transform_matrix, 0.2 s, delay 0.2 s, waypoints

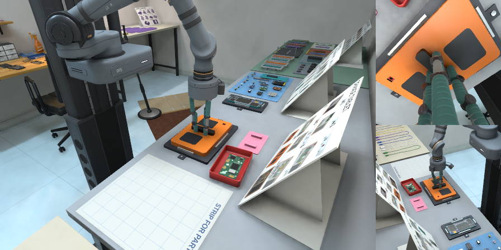R 450 70 43, -1 0 -100, 1 -100 0, 33. Base. Camera 800 -539 488, -48 71 -52, 83 55 -2
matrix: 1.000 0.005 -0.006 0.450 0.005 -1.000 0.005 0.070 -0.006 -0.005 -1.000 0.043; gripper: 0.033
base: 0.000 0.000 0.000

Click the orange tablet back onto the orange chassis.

matrix: 1.000 0.005 -0.013 0.450 0.005 -1.000 -0.001 0.070 -0.013 0.000 -1.000 0.043; gripper: 0.000
base: 0.000 -0.001 0.000
